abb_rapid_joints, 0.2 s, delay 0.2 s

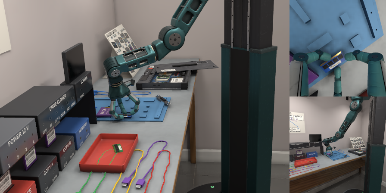R joints 20 29 49 -34 -88 -93, 435 -178 14, -17 18 -97, 31 94 12, 39, tips 0 -28 137, 24 14 137, -24 14 137. Torso joints 784. Base. Camera 1215 1138 602, -53 -79 -31, -82 57 -6
MoveAbsJ [20.1,28.5,49.3,-33.7,-88.4,-92.6], vmax, fine, tool0;
g_MoveTo 38.9;
Set_thumb [0.0,-27.5,136.6];
Set_index [24.2,14.0,136.9];
Set_middle [-24.0,13.9,136.5];
Set_torso [784.1];
Set_base [0.0,0.0,0.0];

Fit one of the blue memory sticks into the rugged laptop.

g_MoveTo 28.6;
Set_thumb [0.0,-22.5,136.6];
Set_index [19.2,11.0,136.9];
Set_middle [-20.0,10.9,136.5];
Set_base [-0.2,0.0,0.0];
